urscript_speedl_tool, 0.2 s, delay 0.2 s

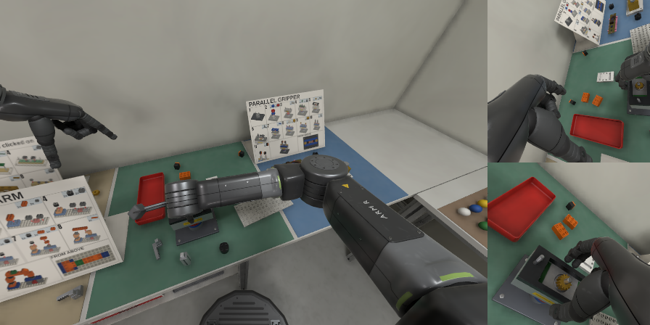R -175 505 292, 0 100 -2, -34 1 94, 68, tips 16 5 125, 24 88 125, 6 87 125, -10 42 60, -22 40 54. L -354 254 298, 0 100 0, -57 0 -82, 71, tips 15 12 123, 15 -105 124, 6 -44 75, -10 -40 66, -21 -39 60. Base. Head 0 45. Camera 1468, 0 71 71, 100 0 0

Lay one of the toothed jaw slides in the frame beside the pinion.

speedl(in_tool([-0.047, -0.017, -0.108, 0.00, 0.00, 0.00]), a=5) # right
rq_move(78) # right
set_thumb([0.000, 0.000, 0.000]) # right
set_index([0.000, 0.000, 0.000]) # right
set_middle([0.000, 0.000, 0.000]) # right
set_ring([0.000, -0.003, 0.007]) # right
set_little([0.001, -0.004, 0.008]) # right
speedl(in_tool([0.008, -0.026, 0.109, 0.00, 0.00, 0.00]), a=5) # left
rq_move(119) # left
set_thumb([0.000, -0.040, 0.002]) # left
set_index([0.000, 0.038, 0.003]) # left
set_middle([0.000, 0.000, 0.000]) # left
set_ring([0.000, 0.000, 0.000]) # left
set_little([0.000, 0.000, 0.000]) # left
set_base([0.000, 0.000, 0.00])
set_head([0.00, 0.00])
